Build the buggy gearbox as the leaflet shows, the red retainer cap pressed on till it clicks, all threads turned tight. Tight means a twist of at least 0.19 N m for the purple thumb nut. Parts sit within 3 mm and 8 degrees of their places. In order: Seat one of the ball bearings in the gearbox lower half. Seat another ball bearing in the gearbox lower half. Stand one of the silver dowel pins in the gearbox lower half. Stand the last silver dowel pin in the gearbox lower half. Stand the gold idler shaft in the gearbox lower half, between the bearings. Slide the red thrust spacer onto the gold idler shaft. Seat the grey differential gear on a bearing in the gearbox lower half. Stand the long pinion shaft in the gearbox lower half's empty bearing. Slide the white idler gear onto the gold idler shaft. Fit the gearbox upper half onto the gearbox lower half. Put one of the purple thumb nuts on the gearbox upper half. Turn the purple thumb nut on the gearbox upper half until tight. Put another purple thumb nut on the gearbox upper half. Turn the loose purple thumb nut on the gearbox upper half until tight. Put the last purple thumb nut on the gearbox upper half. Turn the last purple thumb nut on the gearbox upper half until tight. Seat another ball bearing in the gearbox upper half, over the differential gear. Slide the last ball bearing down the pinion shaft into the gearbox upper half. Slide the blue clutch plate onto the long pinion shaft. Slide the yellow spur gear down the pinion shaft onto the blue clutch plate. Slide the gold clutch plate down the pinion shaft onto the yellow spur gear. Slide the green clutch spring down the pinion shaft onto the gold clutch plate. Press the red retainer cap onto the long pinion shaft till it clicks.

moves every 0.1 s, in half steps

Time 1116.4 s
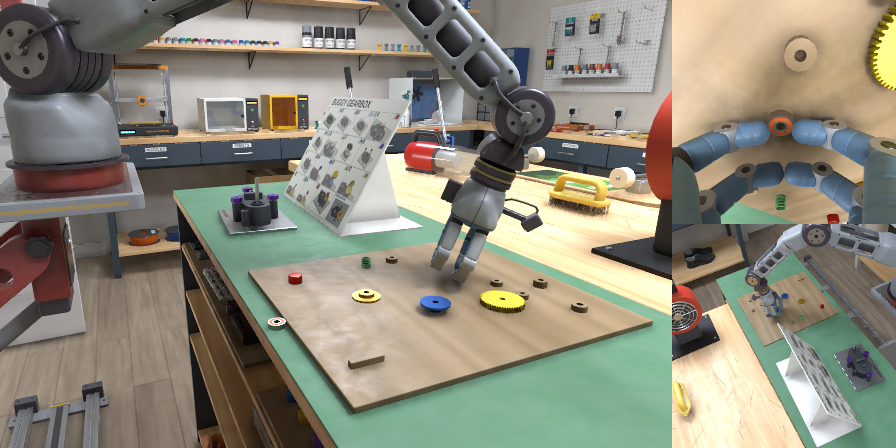C516 R547565426468594509473500404016t519482631i518514631m482507628r482492628e495447432

Ri500491496m500497499r500503499
R500496500i500492496m500499499r500502499
R500488500t500504498i500494497m500501501r500499501
R500482500
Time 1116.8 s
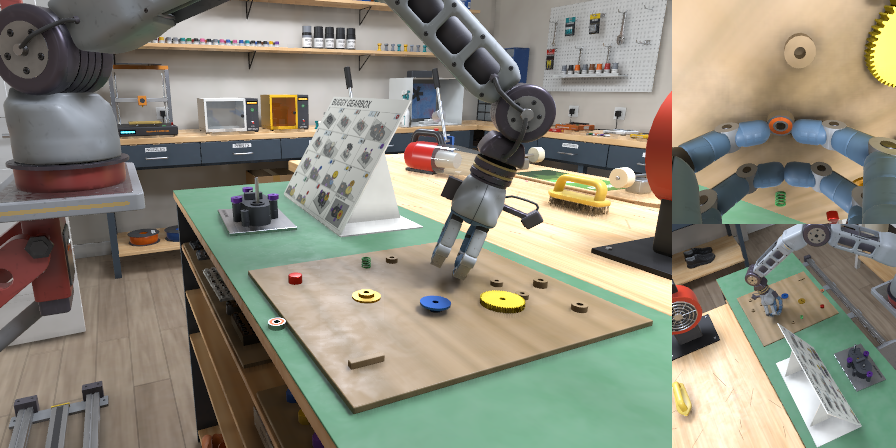C516 R547564426467594509473500404016t519482631i518514631m482507628r482492629e494446432

R500476500
R500480500
hold
hold
hold
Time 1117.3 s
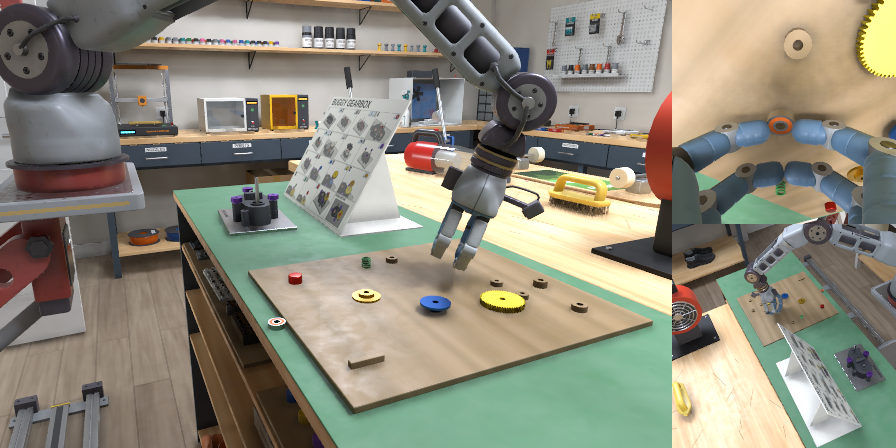C516 R546561426467594509473500404016t519482631i518514631m482507629r482492629e493444432

hold
R500476502
R495448507500502500500
R478420522500506500500
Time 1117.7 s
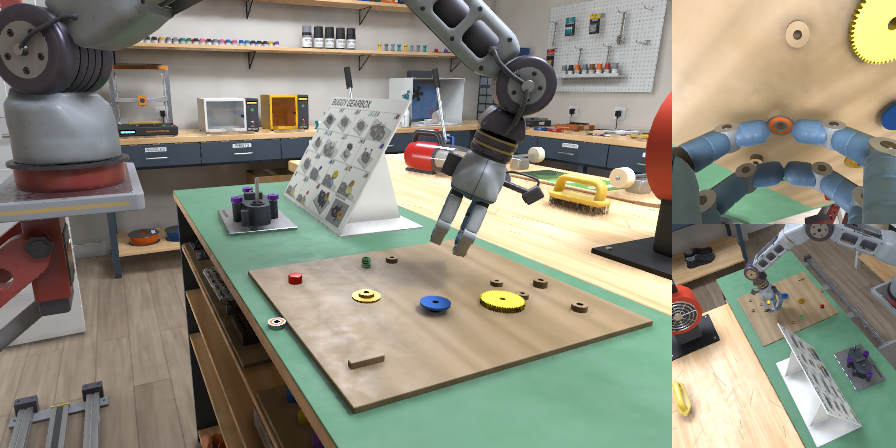C516 R546554427468594510472500404016t519482631i518514631m482507629r482492629e492440433

R460412542500508502500
R438418568500510500500
R420438588502512500500m500499499r500501499
R404458597502514500500m500501500r500500499
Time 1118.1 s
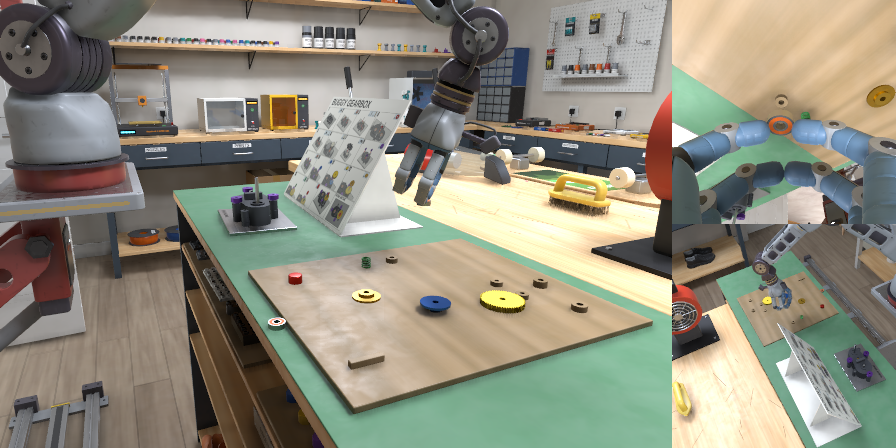C516 R534539439469594512465501406016t519482631i518514631m482507629r482492629e481421440

R403476601502514502500i500493497m500500499
R401488605500516502500t500505497i500492496m500499499r500501499
R401496603500516502500m500497499r500502499
R399498603502516500500t500506497i500491495m500497499r500503499
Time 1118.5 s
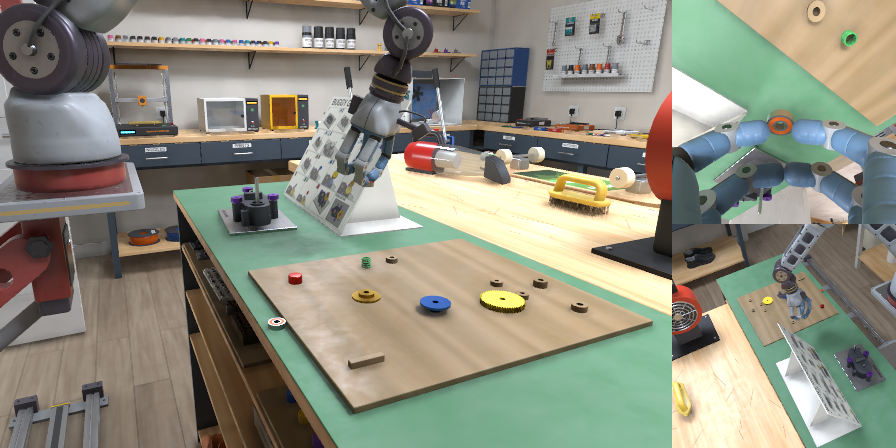C516 R511536464470594516454501411015t519482631i518514631m482507628r482493628e469407450

R401500603502516500500t500507496i500490494m500496498r500504498
R401498603502518500500i500489494
R401500603502518500500
R401500603502516500500
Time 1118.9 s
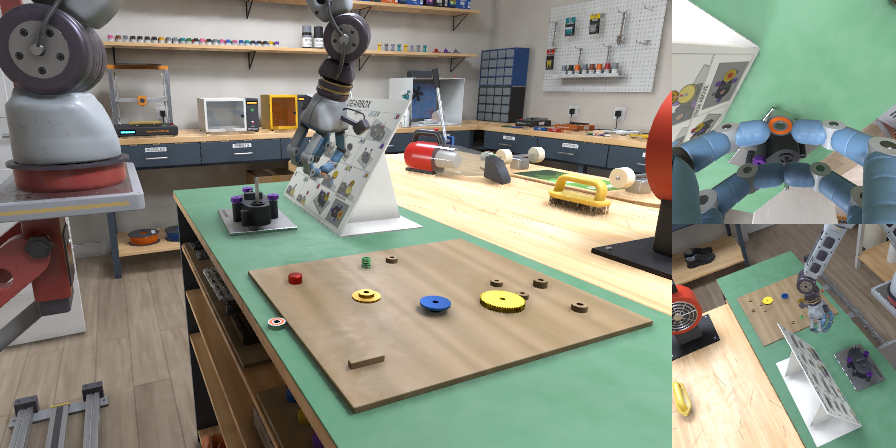C516 R490536486474594520443502418015t519482631i518514631m482506627r482493627e458399460

R403500603502516500500
R403500601502516500500
R401502601502514500500
R403506603502512500500
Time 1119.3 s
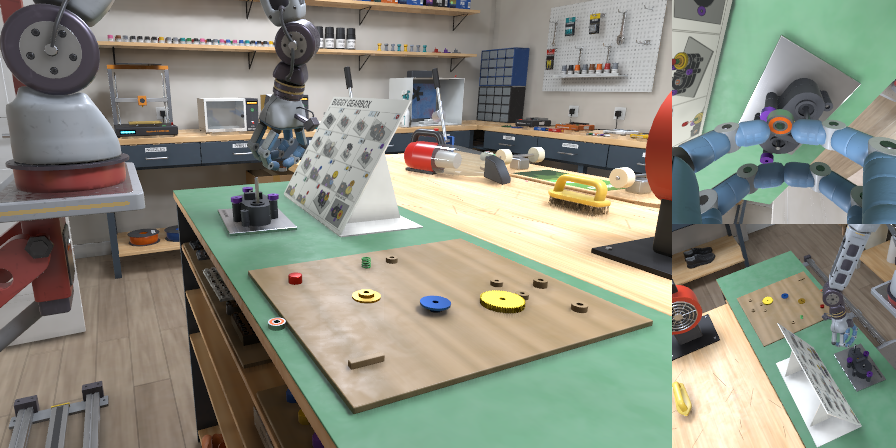C516 R469537508476594524435503424015t519482631i518514631m482506627r482493627e446394472

R405514601502512502500
R416530590502510502500
R430544573502508500500
R460552544
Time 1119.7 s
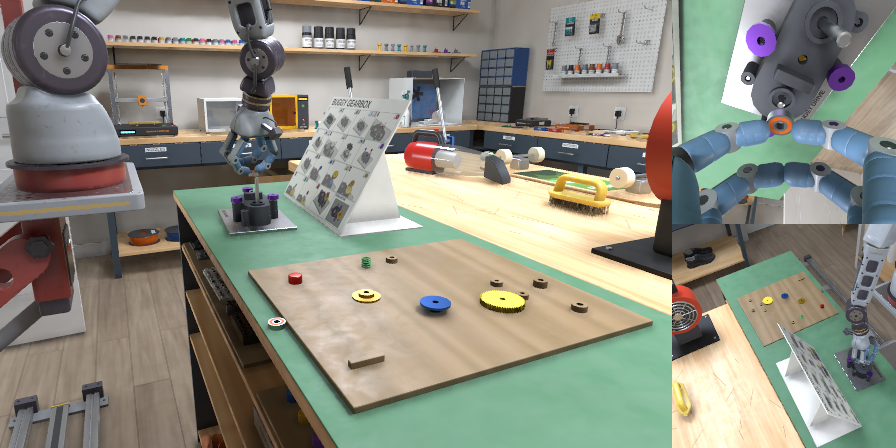C516 R453544525478594525430503429015t519482631i518514631m482506627r482493627e441396485

R487550517
R502532502
R502510500500500500500t500505497i500492496m500499500r500501500
R500500500t500504498i500495497m500502501r500498501
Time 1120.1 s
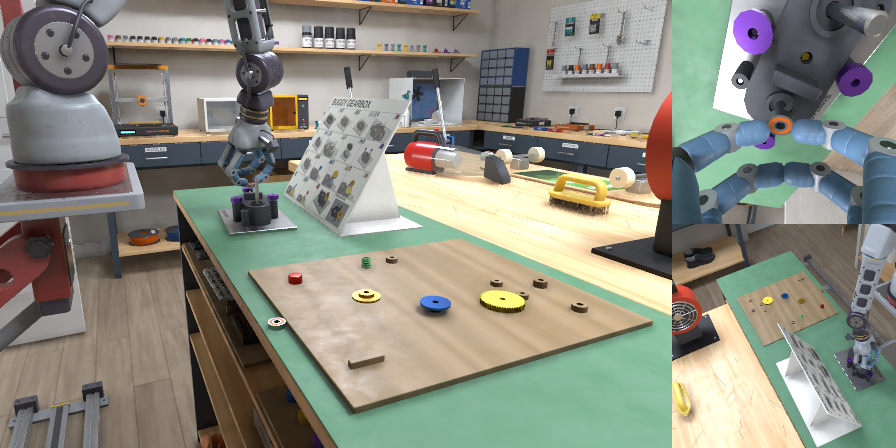C516 R452549526478594526430503429015t519482631i518514631m482506628r482493628e444400491

hold
hold
hold
R500506500502500500500
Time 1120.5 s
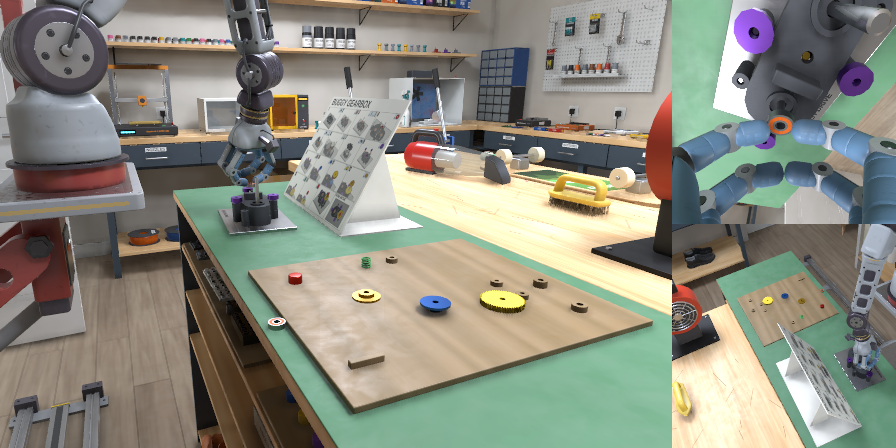C516 R452549526478594526430503429015t519482631i518514631m482508628r482492628e444400491

R498512502504500498500
R498514500
R500512500
hold
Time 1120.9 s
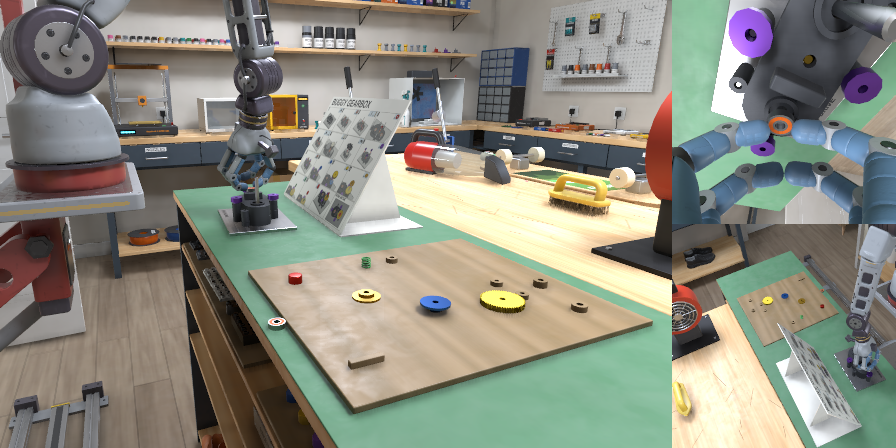C516 R452552526479594527430505429015t519482631i518514631m482508628r482492628e446402492

hold
hold
R500506500
R500512500
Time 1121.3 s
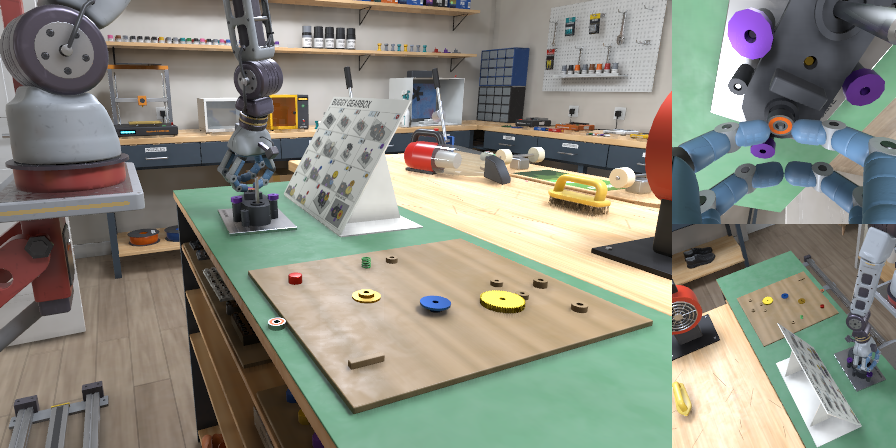C516 R452553526479594527430505429015t519482631i518514631m482508628r482492628e446402493

hold
hold
hold
R498500500500492500500
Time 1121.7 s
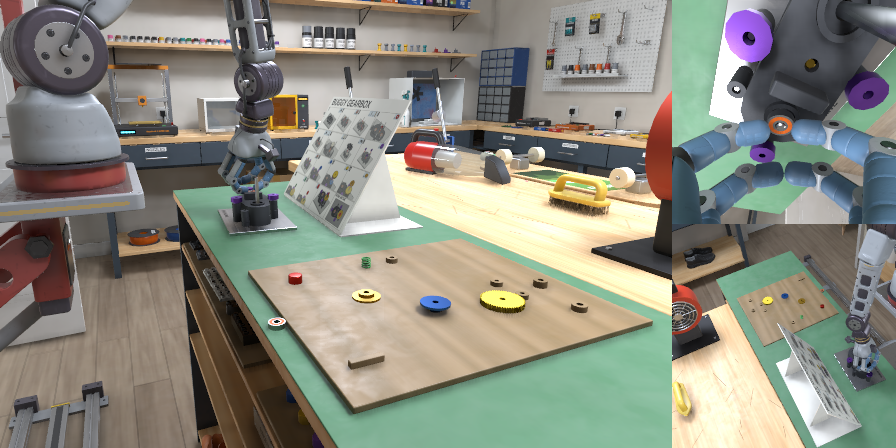C516 R452553526479594527430505428015t519482631i518514631m482508628r482492628e447403493

R498500498500486500500
hold
hold
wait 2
R500500500500502500500
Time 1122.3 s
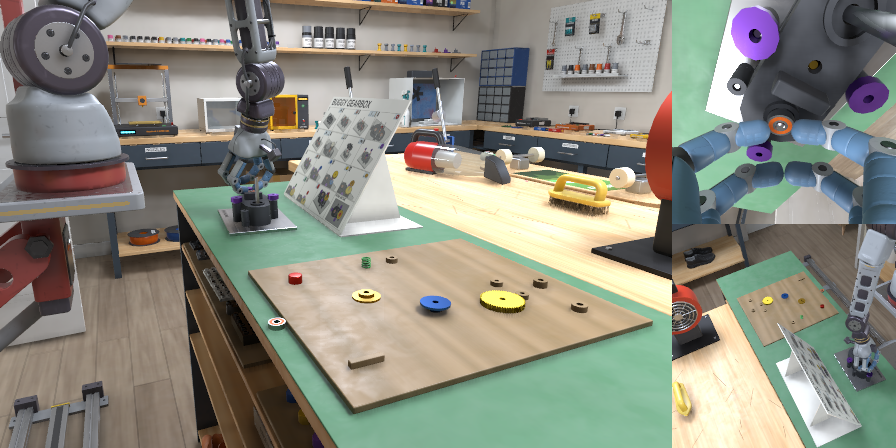C516 R452553526477594526434505425015t519482631i518514631m482508628r482492628e447403493

R500504500
R500506500
hold
hold
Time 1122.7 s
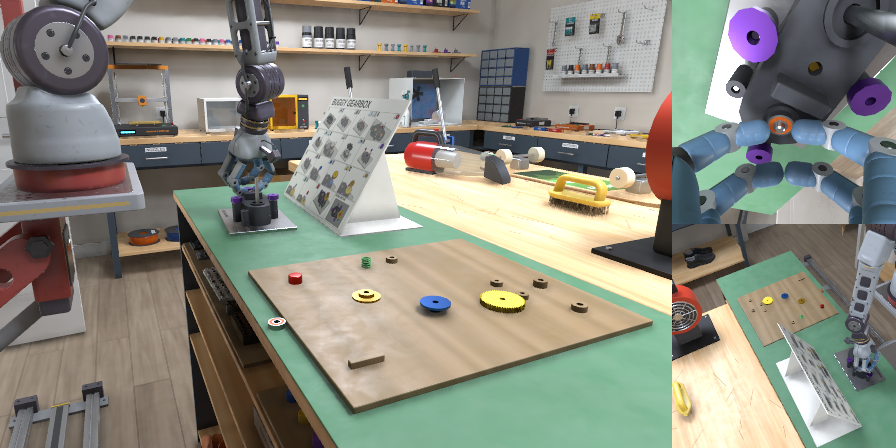C516 R452554526478594526434505425015t519482631i518514631m482508628r482492628e448404494

hold
R500502500
R500504500
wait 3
Rt500502499i500497499
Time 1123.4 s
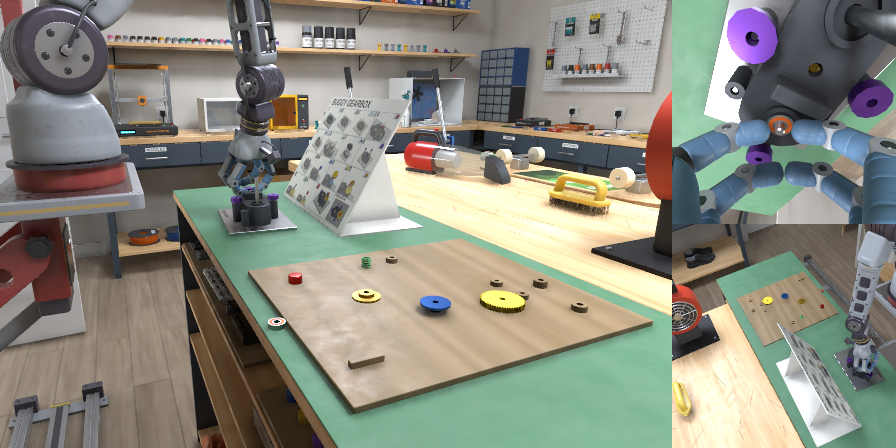C516 R452555526478594526434505425015t519482631i518514631m482508628r482492628e448404494

Rt500499500i500499500
Ri500501500m500501500r500499500
Rt500499500
Rt500498500i500502500m500502500r500498500
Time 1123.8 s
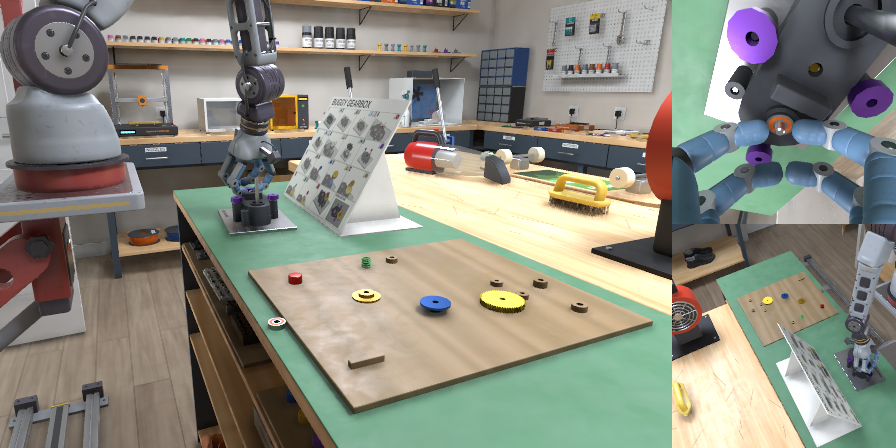C516 R452555526478594526434505425017t519481631i518515631m482508628r482491628e448404494

Rt500497500i500505500m500509501r500492501
Rt500495500i500508500m500512502r500488502
Rt500497500i500506500m500511502
Rt500499500
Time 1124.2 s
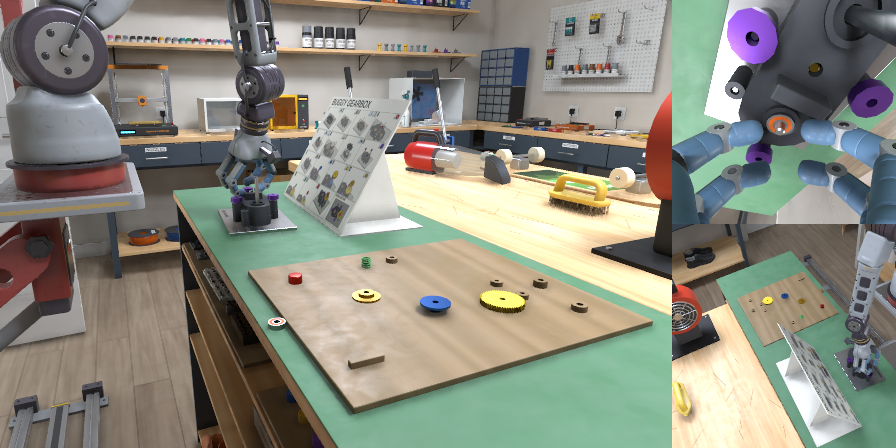C516 R452555526478594526434505425028t519477631i518521631m482520630r482480630e448404494

hold
Rt500501499
Rm500501500r500499500
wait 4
R500488500
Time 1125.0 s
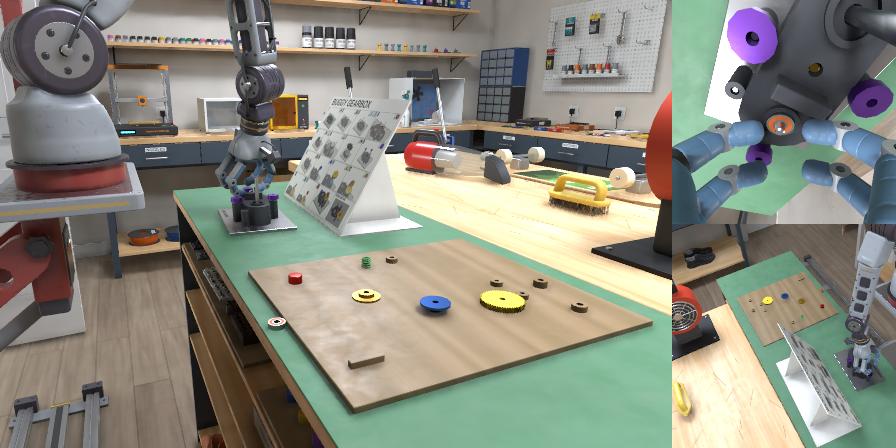C516 R452555526478594526434505425028t519478630i518522631m482522631r482478630e448404494

R500466500
R502444482500496500500
R511430449500490500500
R520436410500482502500
